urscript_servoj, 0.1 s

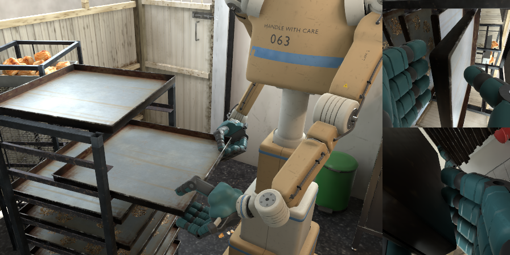R joints -52 -3 87 -38 57 -116, 182 -193 927, 96 26 -6, -21 58 -79, 0, tips 0 -19 178, 43 3 182, 14 3 182, -14 3 182, -43 3 182. L joints 39 -5 27 78 -68 68, 540 -136 942, 2 -94 -33, 1 -33 94, 54, tips 0 41 180, 43 -38 183, 14 -38 183, -14 -38 183, -43 -38 183. Torso joints 723. Camera 1223 301 1594, -76 -47 -44, -53 85 0
servoj([-0.9087, -0.0463, 1.5206, -0.6625, 0.9963, -2.0288]) # right
rq_move(255) # right
set_thumb([0.000, -0.019, 0.178]) # right
set_index([0.043, 0.003, 0.182]) # right
set_middle([0.014, 0.003, 0.182]) # right
set_ring([-0.014, 0.003, 0.182]) # right
set_little([-0.043, 0.003, 0.182]) # right
servoj([0.6761, -0.0880, 0.4670, 1.3601, -1.1923, 1.1950]) # left
rq_move(167) # left
set_thumb([0.000, 0.041, 0.180]) # left
set_index([0.043, -0.038, 0.183]) # left
set_middle([0.014, -0.038, 0.183]) # left
set_ring([-0.014, -0.038, 0.183]) # left
set_little([-0.043, -0.038, 0.183]) # left
set_torso([0.723])

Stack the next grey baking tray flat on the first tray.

servoj([-0.9090, -0.0440, 1.5232, -0.6866, 1.0103, -2.0282]) # right
set_thumb([0.000, -0.004, 0.172]) # right
set_index([0.043, -0.004, 0.179]) # right
set_middle([0.014, -0.005, 0.178]) # right
set_ring([-0.014, -0.005, 0.178]) # right
set_little([-0.043, -0.005, 0.179]) # right
servoj([0.6863, -0.0909, 0.4482, 1.3625, -1.1844, 1.1875]) # left
rq_move(168) # left
set_thumb([0.000, 0.042, 0.180]) # left
